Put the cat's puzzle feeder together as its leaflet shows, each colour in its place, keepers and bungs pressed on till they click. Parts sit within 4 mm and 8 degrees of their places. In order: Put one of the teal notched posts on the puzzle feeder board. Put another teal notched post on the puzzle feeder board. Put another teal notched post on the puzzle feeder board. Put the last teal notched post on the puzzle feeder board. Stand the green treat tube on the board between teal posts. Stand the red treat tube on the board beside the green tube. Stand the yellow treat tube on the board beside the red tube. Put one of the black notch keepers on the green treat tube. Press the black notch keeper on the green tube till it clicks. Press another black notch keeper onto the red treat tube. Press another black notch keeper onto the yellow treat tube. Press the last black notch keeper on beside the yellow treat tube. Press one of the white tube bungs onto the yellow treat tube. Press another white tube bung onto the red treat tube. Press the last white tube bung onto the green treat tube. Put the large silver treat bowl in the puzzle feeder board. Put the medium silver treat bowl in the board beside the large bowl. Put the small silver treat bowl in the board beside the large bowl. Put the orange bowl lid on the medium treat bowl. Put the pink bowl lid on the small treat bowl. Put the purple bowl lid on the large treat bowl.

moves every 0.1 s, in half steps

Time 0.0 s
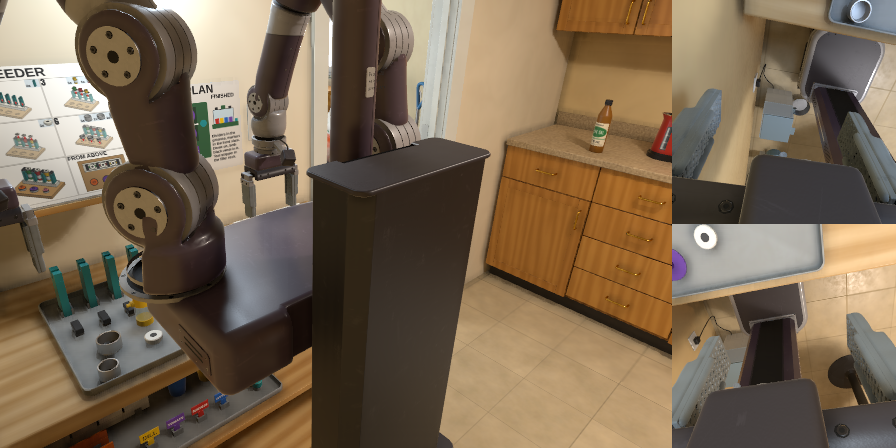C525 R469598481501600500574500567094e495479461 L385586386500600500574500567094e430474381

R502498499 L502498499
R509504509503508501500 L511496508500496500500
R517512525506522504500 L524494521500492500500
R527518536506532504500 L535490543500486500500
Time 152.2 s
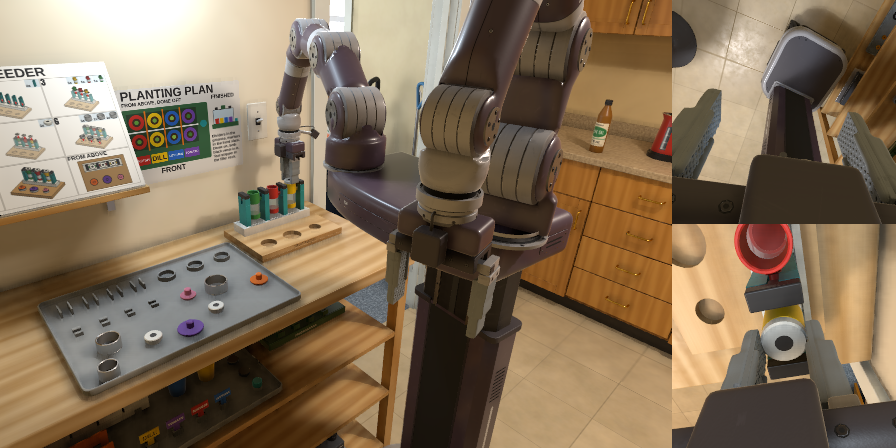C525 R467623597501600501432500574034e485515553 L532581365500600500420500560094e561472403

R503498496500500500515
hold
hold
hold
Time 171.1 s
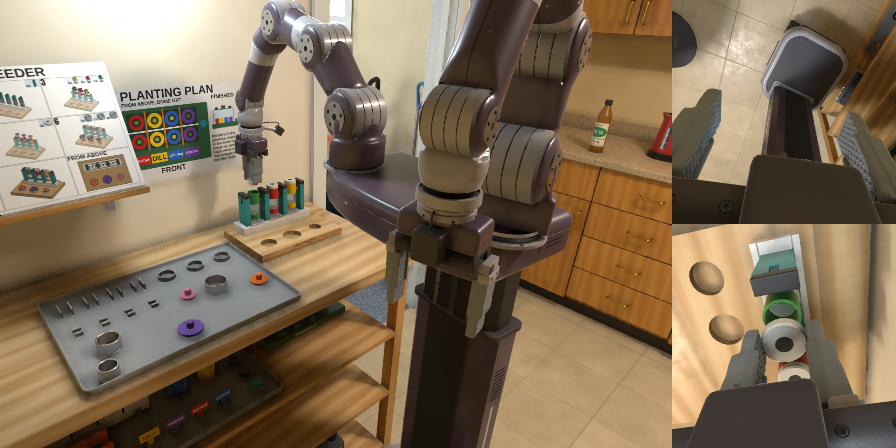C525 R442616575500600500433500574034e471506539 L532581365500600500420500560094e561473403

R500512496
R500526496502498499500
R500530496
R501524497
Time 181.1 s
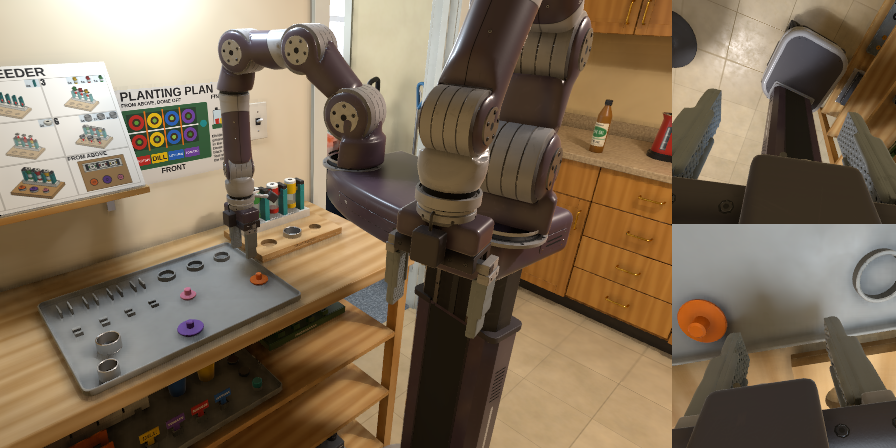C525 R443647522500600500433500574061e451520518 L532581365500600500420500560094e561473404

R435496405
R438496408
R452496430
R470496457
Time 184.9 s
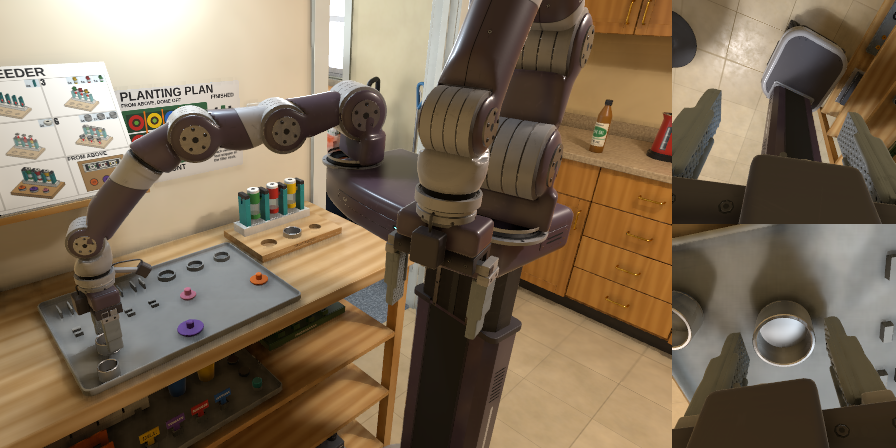C525 R389655440500600500432500573061e437551459 L532581365500600500420500560094e561473404

R503500501
hold
hold
R500498500500500500460
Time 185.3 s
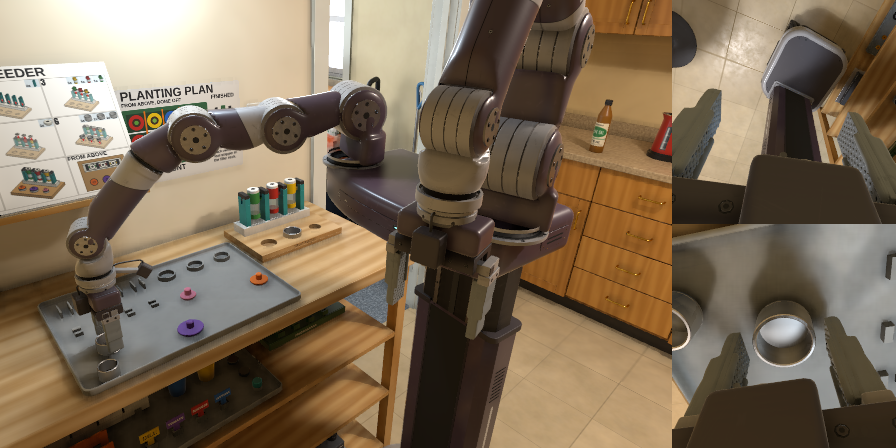C525 R390655440500600500432500573059e437551459 L532581365500600500420500560094e561473404

R500498500500500500460
R503498501500500500460
R503498501500500500490
R504494503500500500490
R506480508500500500490
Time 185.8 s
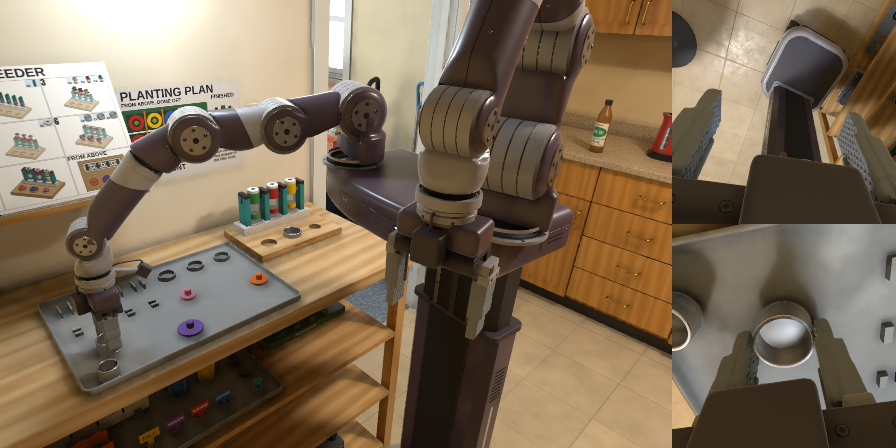C525 R389655440500600500432500573046e437551459 L532581365500600500420500560094e561473404

R513466521
R530462547
R549470576
R558474594
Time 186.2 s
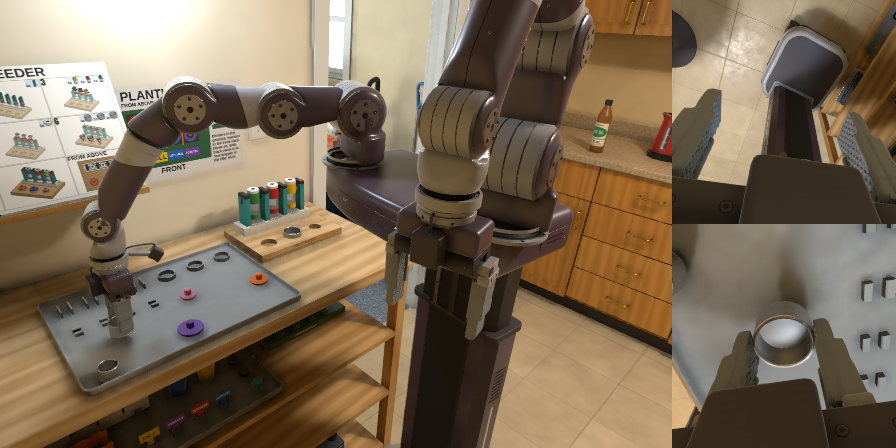C525 R395648449500600500432500573046e436536463 L532581365500600500420500560094e561473404

R561476599
R562480601502502499500
R562484601
R562488601502500499500
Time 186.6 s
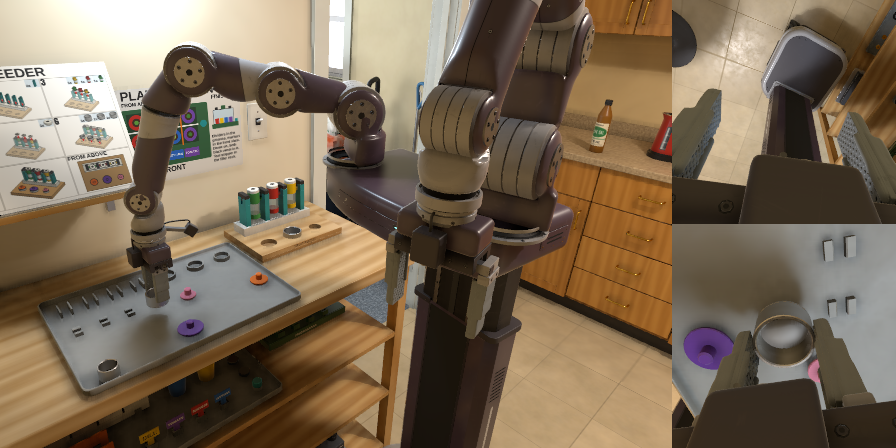C525 R406645467500600499432500574046e435523475 L532581365500600500420500560094e561473404

R563492603
R562496601
R563498603
R564498602
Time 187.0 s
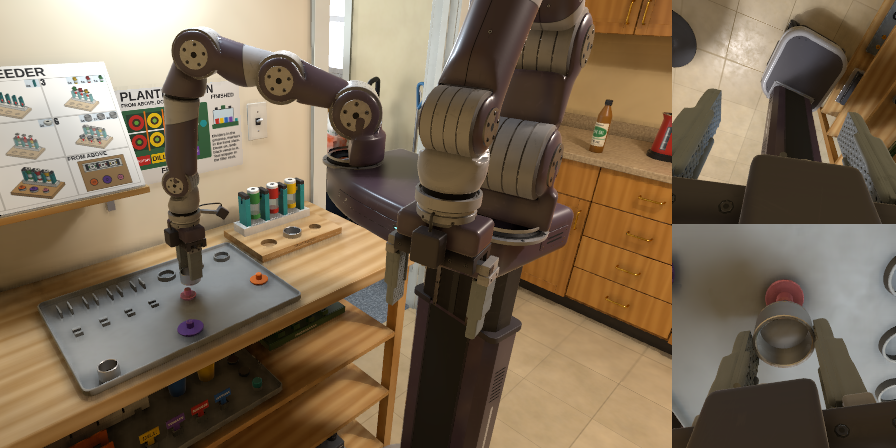C525 R418644488500600499432500573046e436518491 L532581365500600500420500560094e561473403

R564498602502500499500
R562498601
R563500600
R562498601
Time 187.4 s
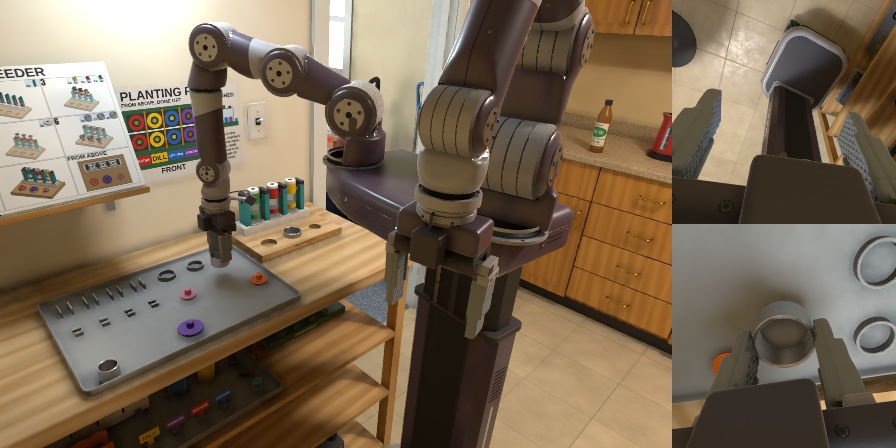C525 R433644512500600500432500573046e440517510 L532581365500600500420500560094e561473403

R560498602
R558498603
R560498602
R557496601
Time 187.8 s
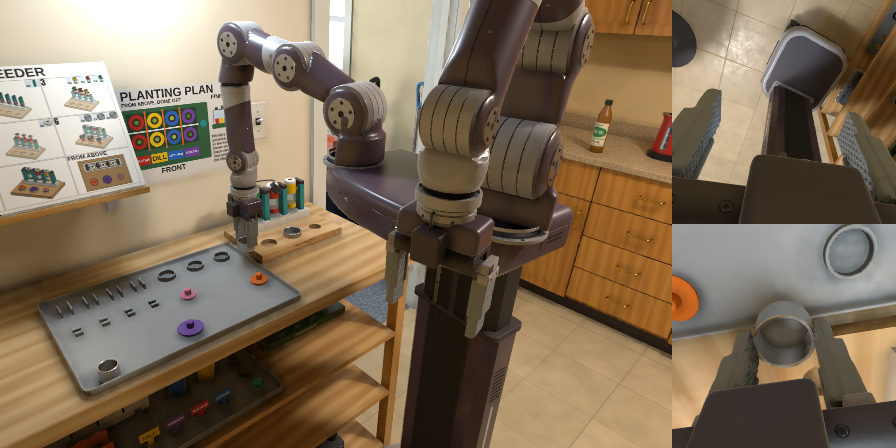C525 R445644533500600499432500573046e450517531 L532581365500600500420500560094e561473403

R558496598
R547496581
R531496563
R514496538
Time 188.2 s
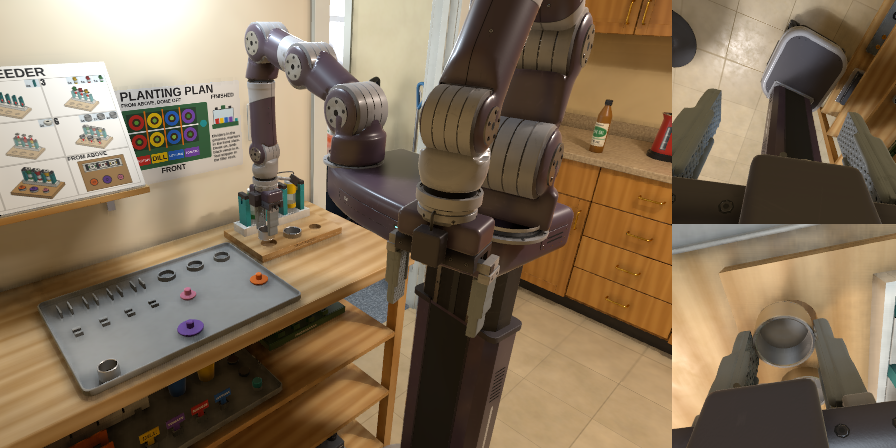C525 R456644550500600500432500573046e461517544 L532581365500600500420500560094e561473403

R504498516
hold
R500498500500500500500
hold
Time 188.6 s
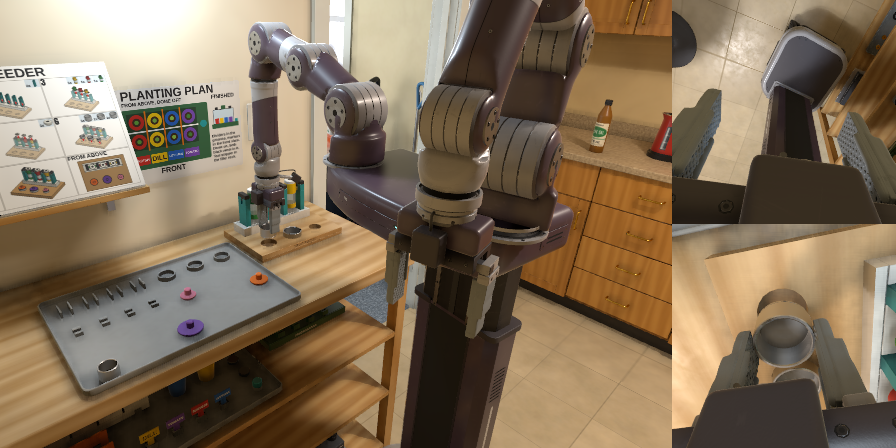C525 R456644552500600500432500573046e462517545 L532581365500600500420500560094e561473403

R501498497
hold
R501500497
R502516499
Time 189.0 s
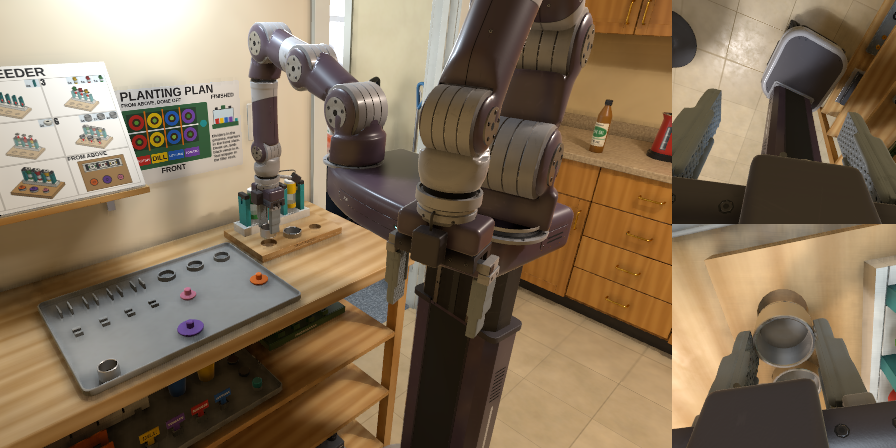C525 R456644552500600500432500573046e462517545 L532581365500600500420500560094e561473403

R501532497499502503500
R501534497
R500524500
R502512499498500501500
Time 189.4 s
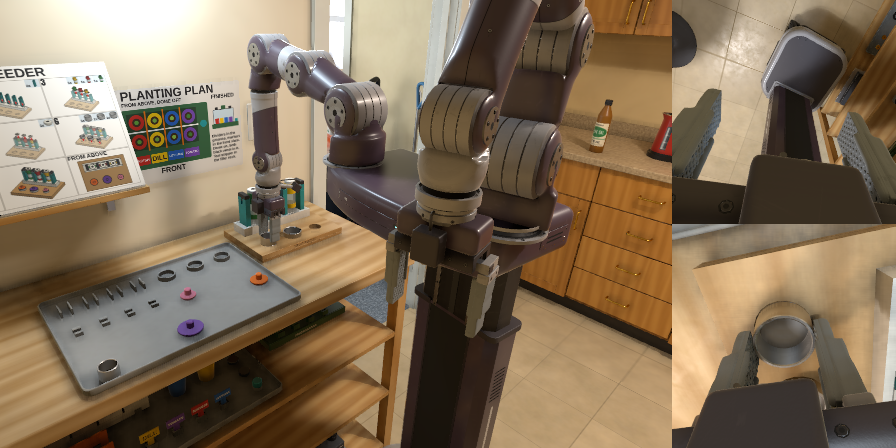C525 R456651552499600499433500574046e461524547 L532581365500600500420500560094e561473403

hold
hold
hold
hold
hold
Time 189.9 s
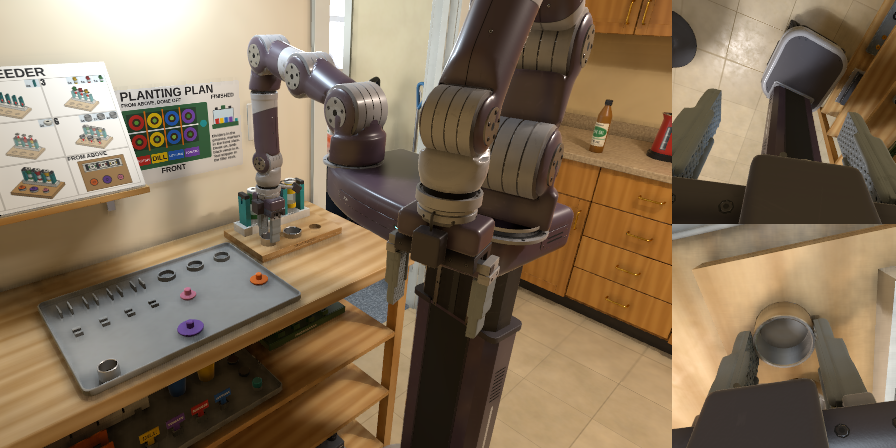C525 R456651552499600499433500574046e461524547 L532581365500600500420500560094e561473403

R501498497
R500498496
hold
hold
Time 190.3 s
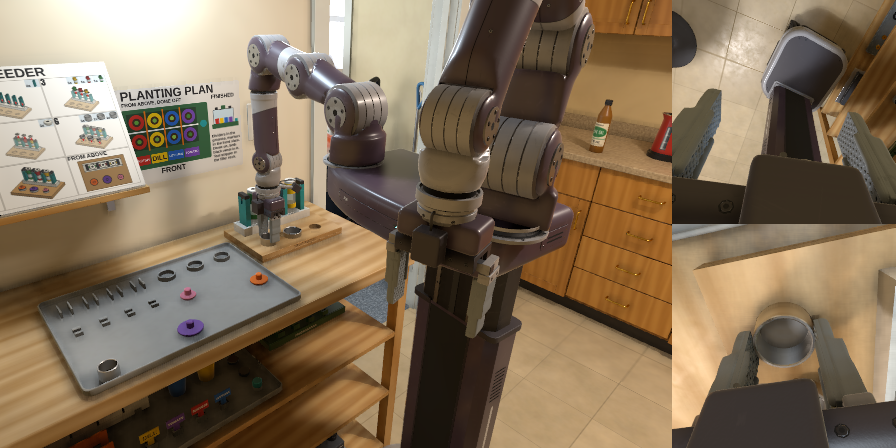C525 R456651552500600499433501574046e461524547 L532581365500600500420500560094e561473403

hold
R501504497
R501510497
R503510496
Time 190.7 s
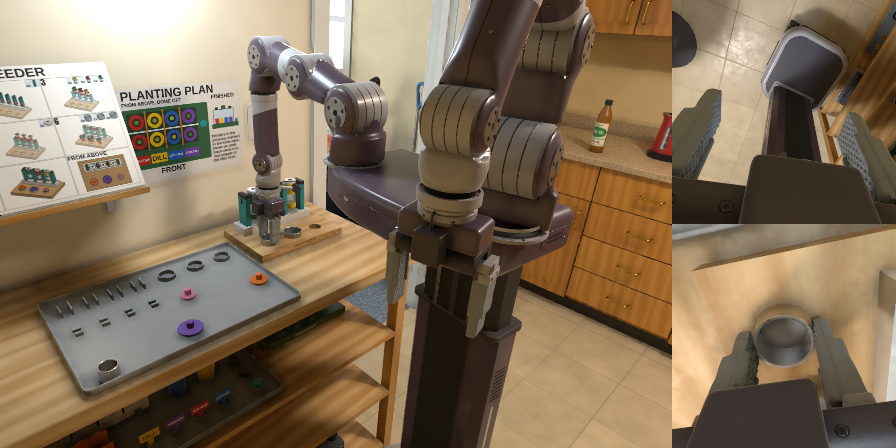C525 R456652552499600499433500574046e461525547 L532581365500600500420500560094e561473403

R501506497500500500514
R501502497
hold
hold
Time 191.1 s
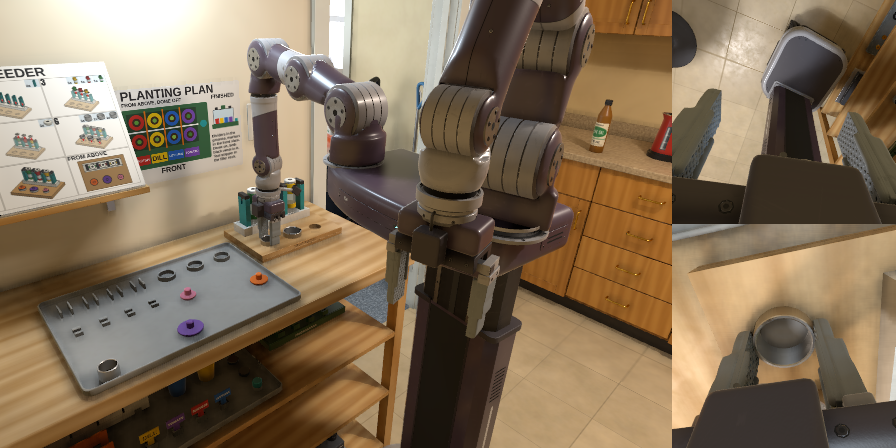C525 R456653552500600499433501574046e461526547 L532581365500600500420500560094e561473403

hold
hold
R503496496
R501478493
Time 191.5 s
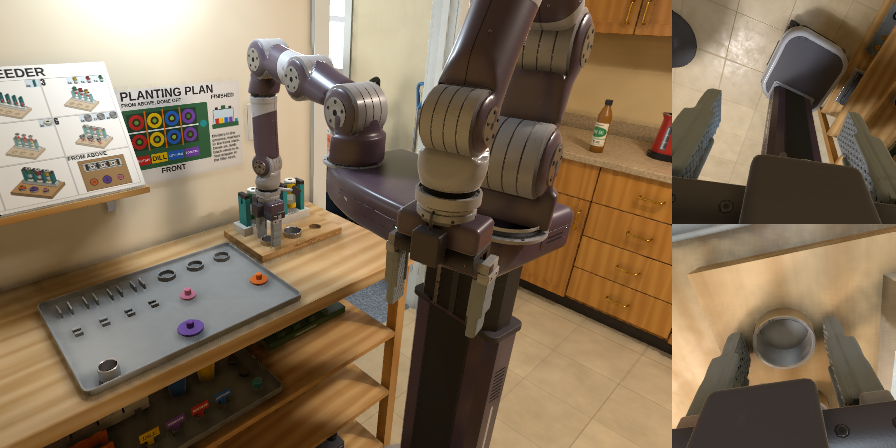C525 R456653551499600499433501574060e461526547 L532581365500600500420500560094e561473403

R496460484501504502500
R481468453500516500500
R468486422500526500500
R461496403500532500500
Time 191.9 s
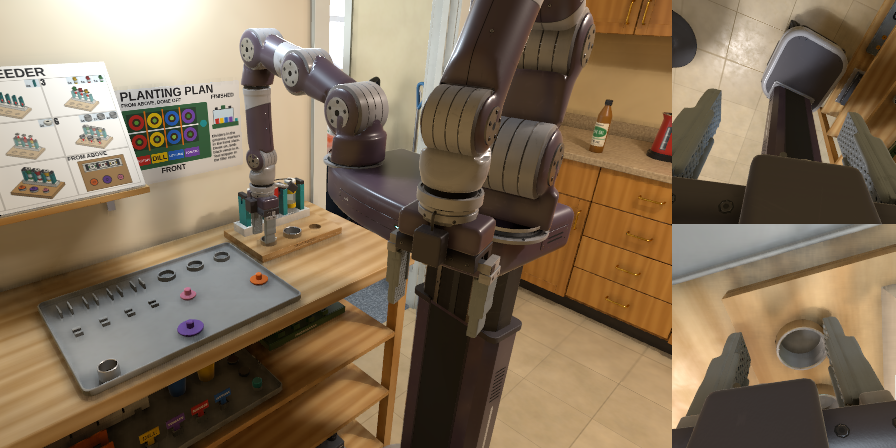C525 R452647543499600499441500580060e456520540 L532581365500600500420500560094e561473403

R458498398500534500500
R457500396500534500500
R457498396498534501492
R458498398498534501500
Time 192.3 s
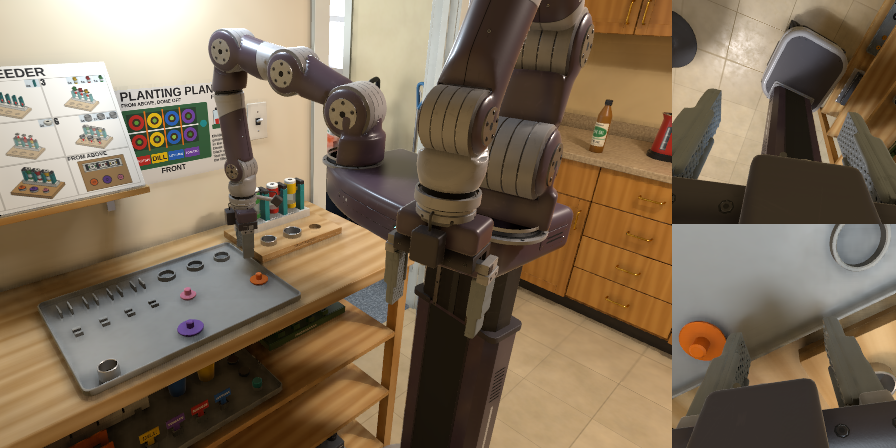C525 R443647522499600500462499593060e443520522 L532581365500600500420500560094e561473404

R456498399498534501500
R457498401498534501500
R456496399498534501500
R456498399496534502500
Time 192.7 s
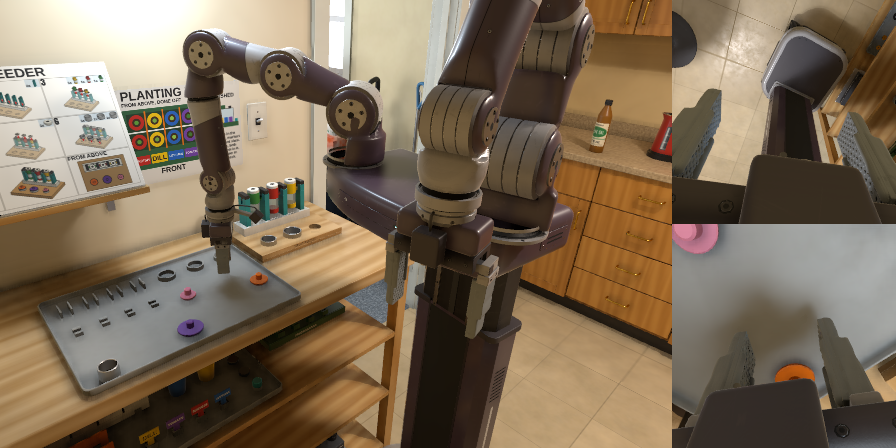C525 R434647501500600501487499599052e437520500 L532581365500600500420500560094e561473404

R456498399496534502500
R455496402498534501500
R457496401498534501500
R459498400500534500500
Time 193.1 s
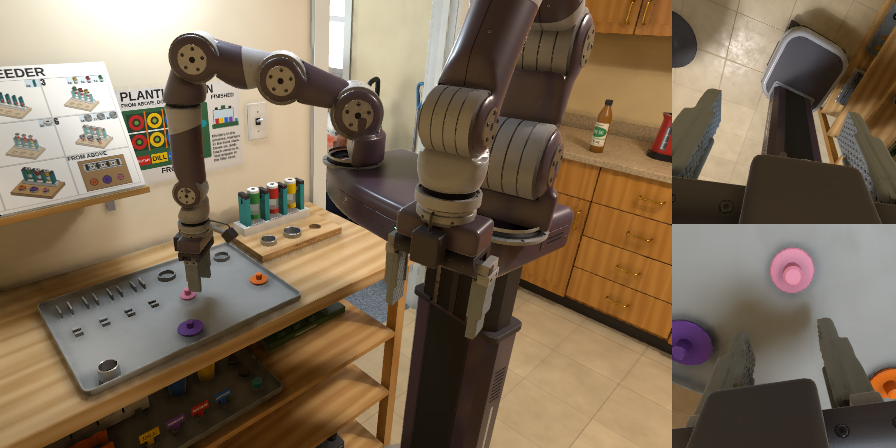C525 R424647480500600500512500599052e436520481 L532581365500600500420500560094e561473404

R455498397500534500500
R454498398498534501500
R456498399496534502500
R457496401498534501500
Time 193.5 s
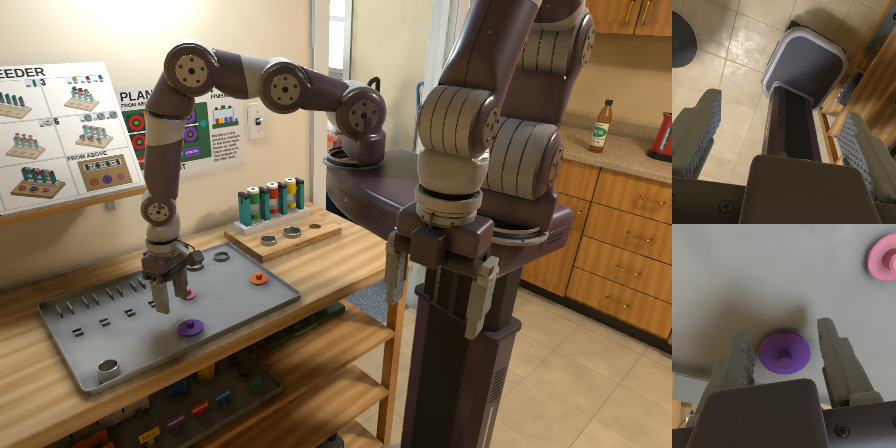C525 R415647459500600501536499593052e438524466 L532581365500600500420500560094e561473404

R457496401498534501500
R457498401498534501500
R457498401498534501500
R457498401498534501500
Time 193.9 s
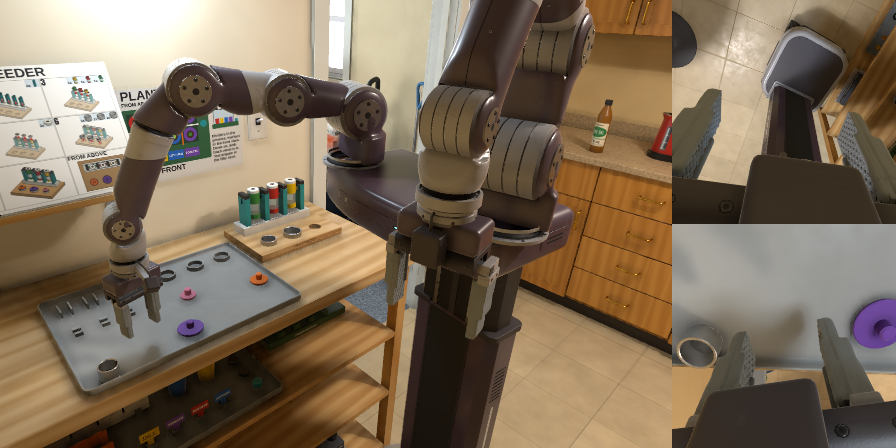C525 R406646438500600501558499581052e440531454 L532581365500600500420500560094e561473404

R458496402496532502500
R465498421496526502500
R474498444498520501500
R485498470
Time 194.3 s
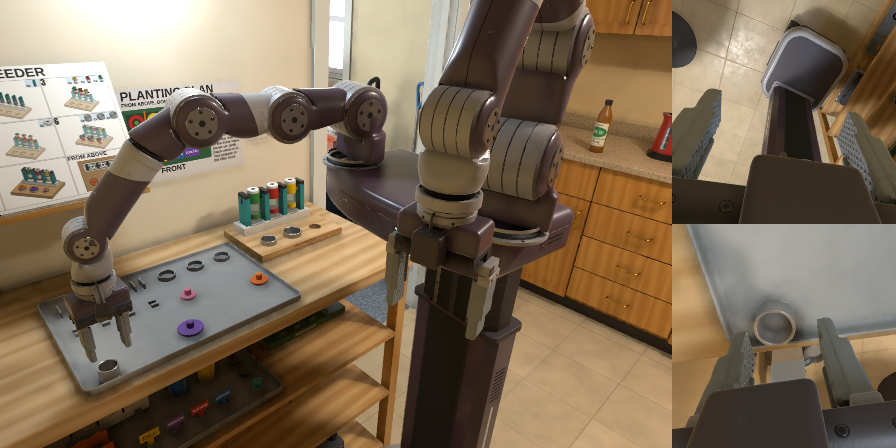C525 R399646422500600501572499570052e443542447 L532581364500600500420500560094e561473404

R497498490498504501500
hold
hold
hold
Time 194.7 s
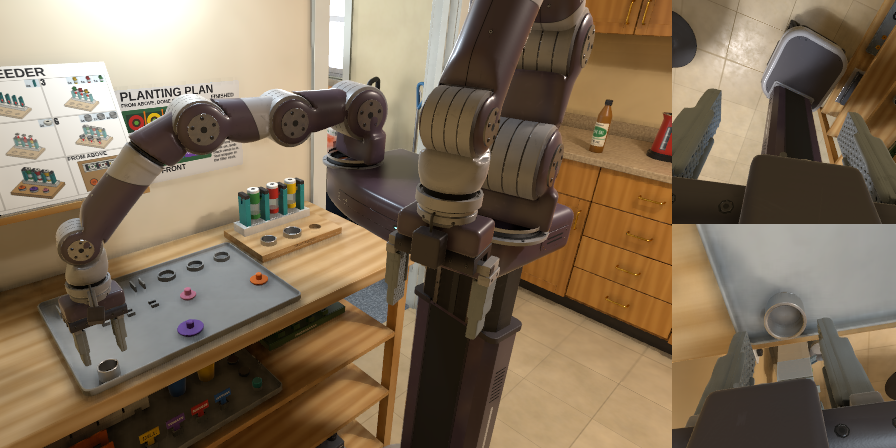C525 R398646420500600500574500567052e443543447 L532581365500600500420500560094e561473404

hold
R499498503
R500498504
hold
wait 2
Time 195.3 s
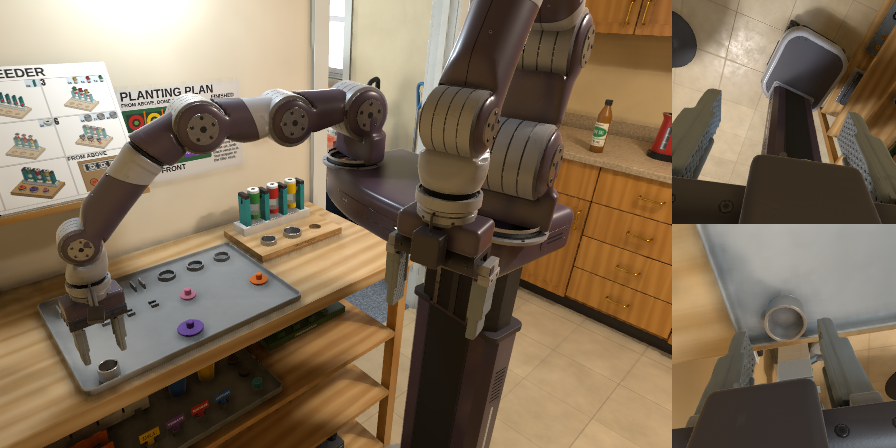C525 R397646420500600500574500567052e443543447 L532581365500600500420500560094e561473404

R504516500
R504534500
R505540502500498500500
R503532501
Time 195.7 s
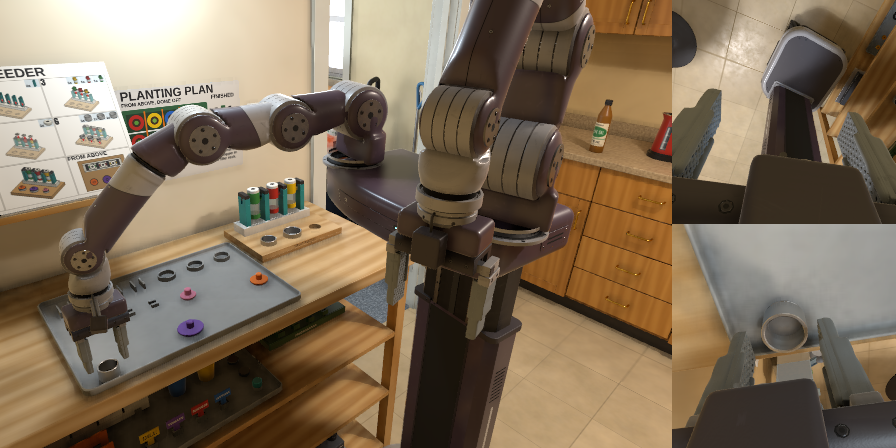C525 R398652420500600500574500567052e443549447 L532581365500600500420500560094e561473404

R503520501
R503508501
R503502501
hold
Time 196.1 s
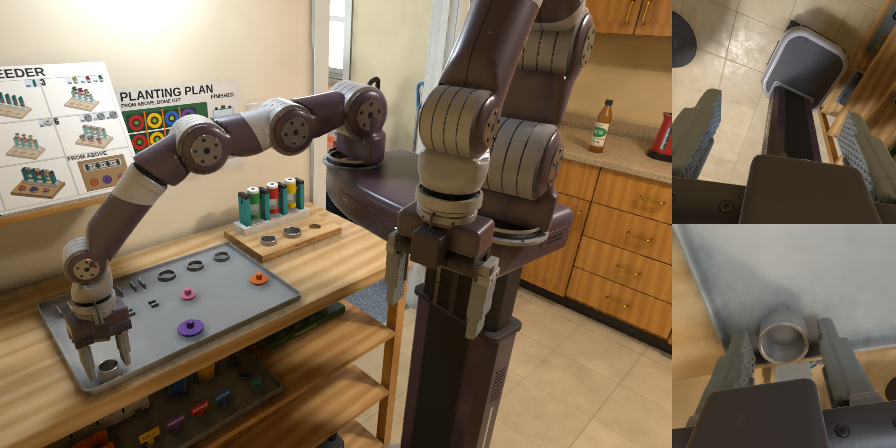C525 R398655420500600500574500568052e443552447 L532581365500600500420500560094e561473404

hold
R501498502500500500460
R501498502500500500460
R501498502500500500460
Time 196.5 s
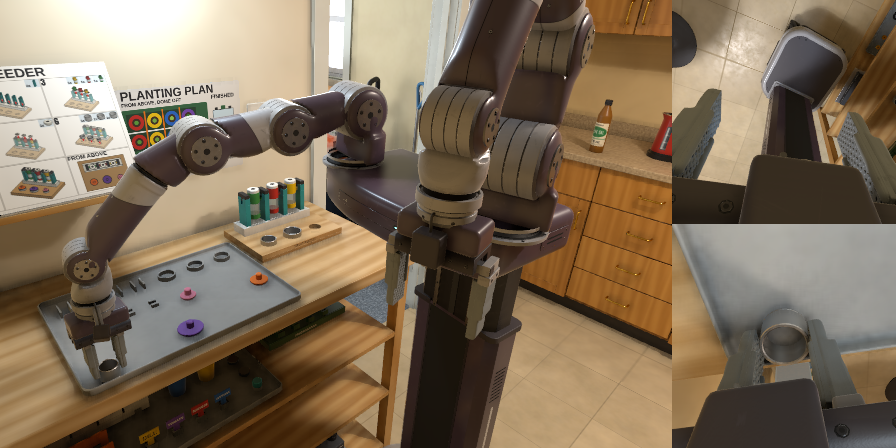C525 R398655420500600500574500568037e443553447 L532581365500600500420500560094e561473404

R501496502500500500490
R502494504500500500490
R504480509498500501490
R508466521
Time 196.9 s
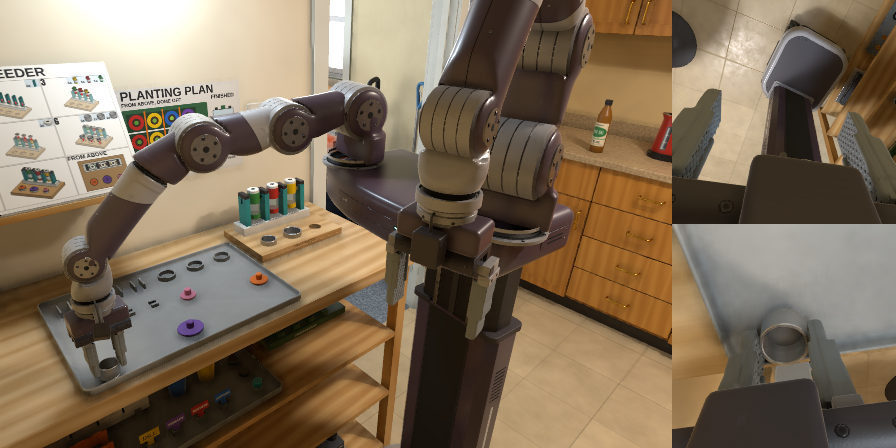C525 R398654421500600500574500568036e443550447 L532581365500600500420500560094e561473404

R517462552
R527466585502500499500
R531468603
R532468609
